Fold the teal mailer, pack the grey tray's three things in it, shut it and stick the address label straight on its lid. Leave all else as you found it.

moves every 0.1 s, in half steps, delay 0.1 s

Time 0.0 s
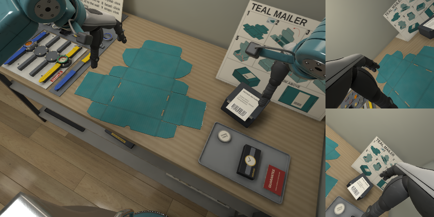C559 R564590320500600500552500585096t515488623i521606624m504606625e599541242 L466599352500600500448500415096t515512623i521394624m504394625e398580295

hold
B499503500
B498512502
B496524504
B495535505
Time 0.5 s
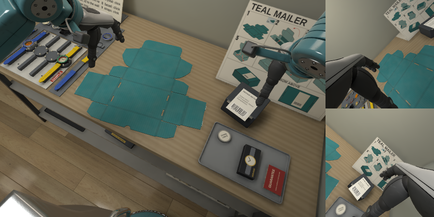C559 R560590322500600500552500585096t515488623i521606624m504606625e594541245 L461599353500600500448500415096t515512623i521394624m504394625e392580296

B493545506
B491552507
B490558508
B490561509
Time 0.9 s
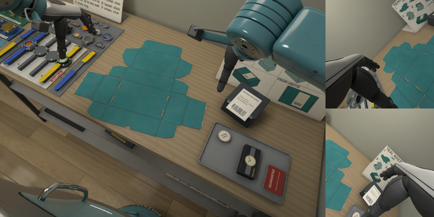C559 R539590331500600500550500586096t515488623i521606624m504606625e579541252 L440599360500600500450500414096t515512623i521394624m504394625e376580301

B490562509
B490561509
B491558508
B491552507
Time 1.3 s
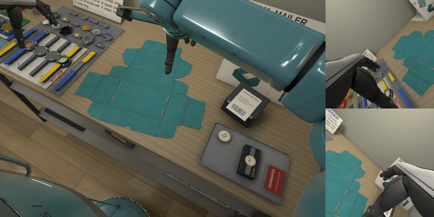C559 R506590344500600500548500588096t515488623i521606624m504606625e545541268 L407599370500600500452500412096t515512623i521394624m504394625e341580310

B492544506
B494535505
B496525504
B498514502
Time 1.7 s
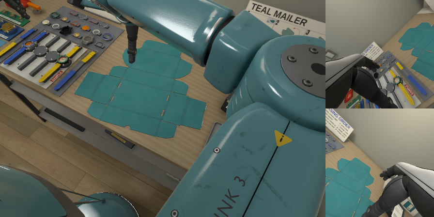C559 R488590350500600500546500589096t515488623i521606624m504606625e529541275 L388599375500600500454500411096t515512623i521394624m504394625e324580314

hold
hold
hold
hold
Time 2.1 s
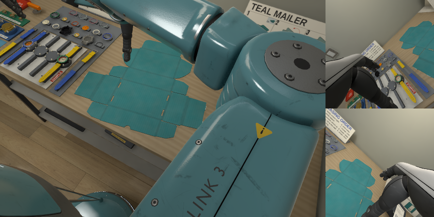C559 R488590350500600500546500589096t515488623i521606624m504606625e528541276 L388599375500600500454500411096t515512623i521394624m504394625e323580314

hold
hold
hold
R508506503500492500500 L509504505501498496500
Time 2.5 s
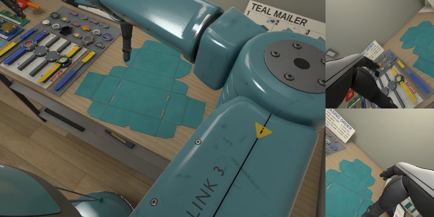C559 R488590351500600500546500589096t515488623i521606624m504606625e528541276 L388599375500600500454500411096t515512623i521394624m504394625e323580314

R516512508500484500500 L516508510503496492500
R528520512500474500500 L526512516503492486500
R533526514500468500500 L533516520504490482500
R535530516500464500500 L537520521504490482500
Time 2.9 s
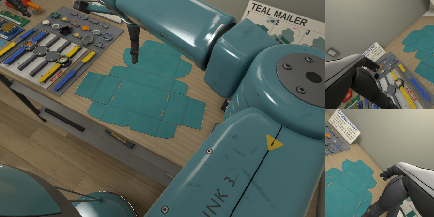C559 R493594353500600500530500595096t515488623i521606624m504606625e532543272 L393601379509600502458506409096t515512623i521394624m504394625e327584314

R535528516500462500500 L537520521504490482500
R536528517500464500500 L537518521505490480500
R536528517500464500500 L537518521507490481500
R536528517500464500500 L537518521507488481500
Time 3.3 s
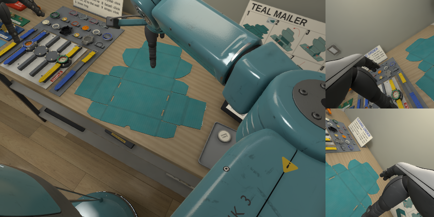C559 R500600356500600499504501600096t515488623i521606624m504606625e535547268 L401605383522597507467514407096t515512623i521394624m504394625e333591312

R535528516502462501500 L536518523505488480500
R535526516504464499500 L537520521505490480500
R533526514507466498500e502514494 L537520521504490482500
R532524511515470495500 L535520521504490482500
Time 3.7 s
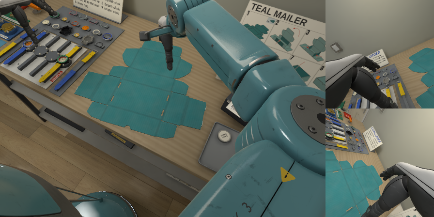C559 R507606360500600502477498597096t515488623i521606624m504606625e535550267 L410609388534593512477521405096t515512623i521394624m504394625e341597310

R530522511520472490500 L537518521507490481500
R526522509525474490500 L537520521507490481500
R526522509525474490500 L537520521505488480500
R527524507524474492500 L537520521504488482500
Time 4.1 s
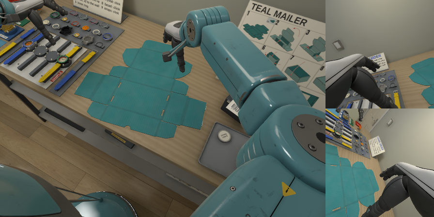C559 R513610362505598517461486591096t515488623i521606624m504606625e537554264 L417613393544588518486526405096t515512623i521394624m504394625e347601309

R526524509524474492500 L538520520504490482500
R529524508525474490500 L537520521507490481500
R529524508525474490500 L537518521507488481500
R528524510527474490500 L537518521505488480500
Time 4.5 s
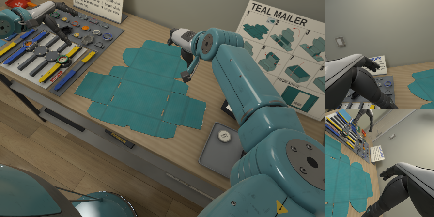C559 R519615365506593537441473576096t515488623i521606624m504606625e537564260 L426617398555579525499531405096t515512623i521394624m504394625e359607305

R528524510527474490500 L537520521505490480500
R528524510525474490500 L537522521504490482500
R528524510525476490500 L535520521504490482500
R523520508520480490500 L530516517505490485500
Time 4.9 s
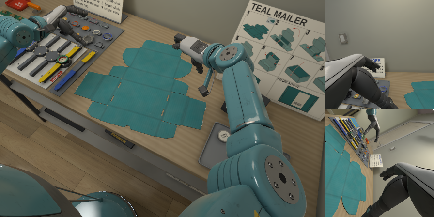C559 R525620368503584554427465558096t515488623i521606624m504606625e530574261 L435621403564570532510533406096t515512623i521394624m504394625e370609303

R515516505515486493500 L521512512503492491500e526502498
R508508503508492494500 L511504506502496494500e508498503
L503500503e501498503
hold
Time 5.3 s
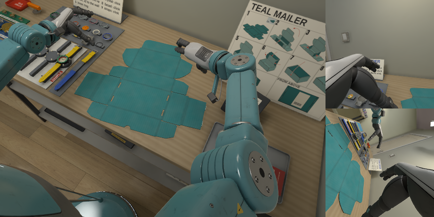C559 R527622369502580560422463551096t515488623i521606624m504606625e527575264 L438622405566566535515534407096t515512623i521394624m504394625e373609303

R500500500500500500500
hold
hold
R500504500 L498504499
R500516500e491530501 L500518500e510520495
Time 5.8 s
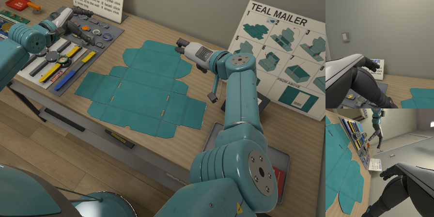C559 R527622369502580560422463551096t515488623i521606624m504606625e527575264 L438622405566566535515534407096t515512623i521394624m504394625e373609303

R499534502e487560502 L500536500e515538493
R499552502e484572503 L500550500e515550493
R502554501e483568505 L500552500e515548495
R500550500500500500500e488562504 L500550500e512546496
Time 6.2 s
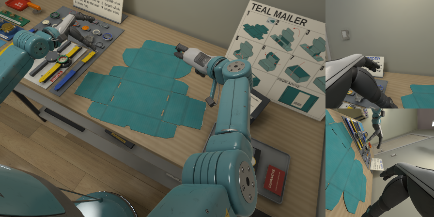C559 R527630369501580560422463551096t515488623i521606624m504606625e523588265 L438631405566567535515534407096t515512623i521394624m504394625e376618301

R500540500e496558501 L500542500e510546497
R500542500e496558499 L500540500e509546499
R500540500e496558499 L500540500e509546499
R500538500e496558501 L500540500e510546497
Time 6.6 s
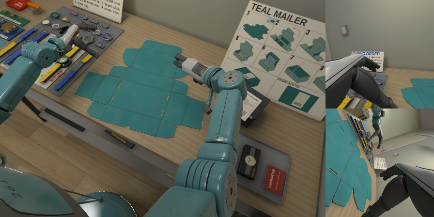C559 R527640369501580560422463551096t515488623i521606624m504606625e522601265 L438640405566567535515534407096t515512623i521394624m504394625e378628301

R500530500e496558499 L500530500e511546498
R500516500e496546499 L500516500e511536500
Re496522499 Le506516500
R500498500 L500498500
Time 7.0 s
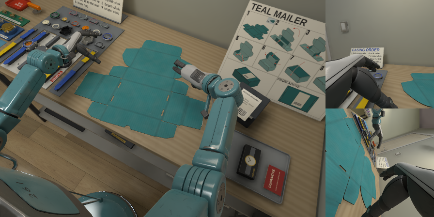C559 R527645369501580560422463551096t515488623i521606624m504606625e522610264 L438645405566566535515534407096t515512623i521394624m504394625e379634300

hold
hold
hold
R497522501 L498522499
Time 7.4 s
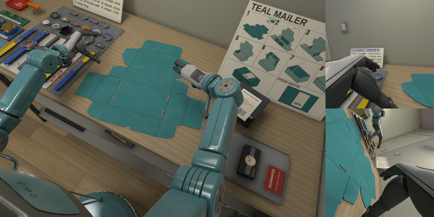C559 R527645369502580560422463551096t515488623i521606624m504606625e522610265 L438645405566566535515534407096t515512623i521394624m504394625e380635300

R496542501 L496542499e478500503
R496554499 L494556498
R496554494 L495556496500502500500
R491540482501502498500 L496542488500504500500
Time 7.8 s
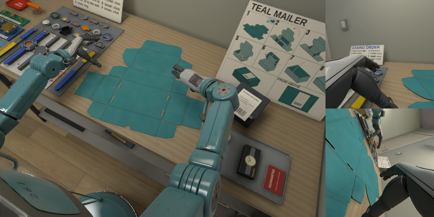C559 R527652369501580560422463551096t515488623i521606624m504606625e519610266 L437652405566566535515534407096t515512623i521394624m504394625e377635300

R488524466501504498500 L496522482500508500500
R484510450500508500500 L495512471499512502500
R478508435499510502500 L494510464499514502500
R474506429499510502500t505499500 L493508459499516502500t495504498
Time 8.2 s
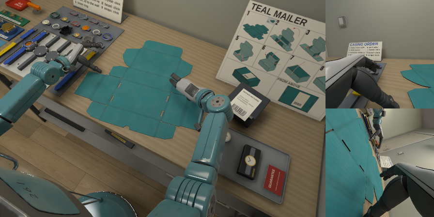C559 R525657363504579561423464553096t511489623i521606624m504606625e518617258 L436657401568566532510534407096t519509624i521394624m504394625e371635300

R472504429499510502500t506498500 L493506459500516500500t494505498
R472504429499510502500t507498500 L493506459500516500500t492507497
R472504429501510503500t508498500 L493506459499516502500t492508497
R473504427501510503500t508498500 L493508459499518502500t491508497
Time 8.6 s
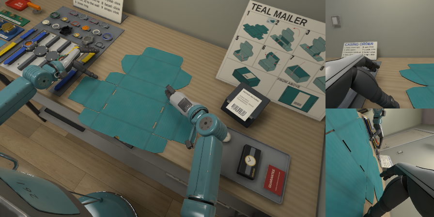C559 R519657346510579560428464559096t512489623i521606624m504606625e518628234 L435657392571566523499534406096t519509624i521394624m504394625e358633298

R474506429499510502500t508498500 L493508459499518502500t491508497
R477506443499508502500t508497500 L493508466501514503500t491507497
R483506458499506504500t509497500 L497508473501510503500
R491506478 L499510485t491506497
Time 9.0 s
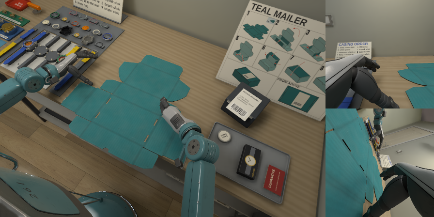C559 R515657334513579560431464563096t513489623i521606624m504606625e516630222 L433657385573566517491534406096t517511623i521394624m504394625e350631299

Lt491507496
Rt509497499
L499510496502502501500t490507496
Lt490507496
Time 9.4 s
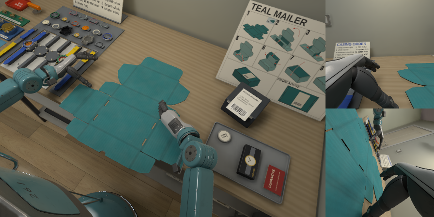C559 R514657332514579559432464564096t514488623i521606624m504606625e515630219 L433657384573566515489533406096t516512623i521394624m504394625e348630299

Rt510497499
hold
Re513494492
Rt510497499e544476490 Lt490506497
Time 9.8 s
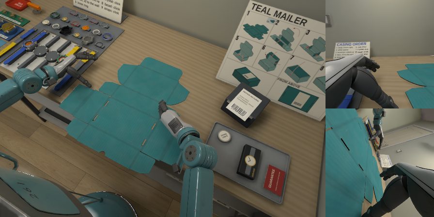C559 R514657332514579559432464564096t515488623i521606624m504606625e516630219 L433657384574566515489534406096t516512623i521394624m504394625e348630299

Re565460489
Rt510497499e568452492 Lt489506497
Rt510497499e564450499
Rt510497499e560448504
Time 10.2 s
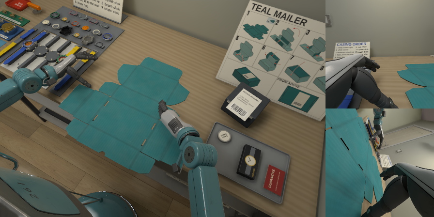C559 R514656332514579559432464564096t516487623i521606624m504606625e530620219 L433657383574566515489533406096t516513623i521394624m504394625e348630299

Rt510497499e552450508
Re545452510 Lt490505497
Re540454512
Rt508498499e533458514
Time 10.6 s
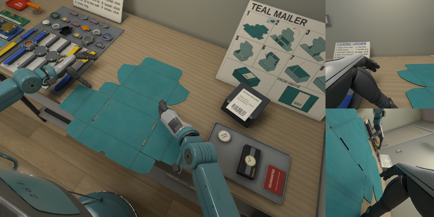C559 R514656332514579560432464564096t516487623i521606624m504606625e540610221 L433657383574566515489533406096t516513623i521394624m504394625e348630299

Rt509498499e527464514
Rt508498499e521470512 Lt489504497
Re518474510
Rt506498499e514478509 L501512498
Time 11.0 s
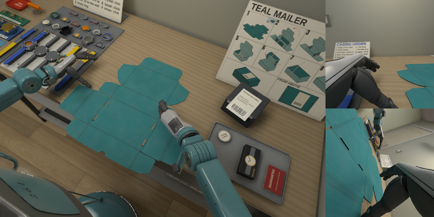C559 R514656332514579560432464564096t516487623i521606624m504606625e545604224 L433657383574566514489533406096t515513623i521394624m504394625e348630299

Rt505498499e510482508
Rt503498499e508486507
R499502497t502499499e507490505 L501508503
R498488499t504499500e506492500 L507502511501502503500
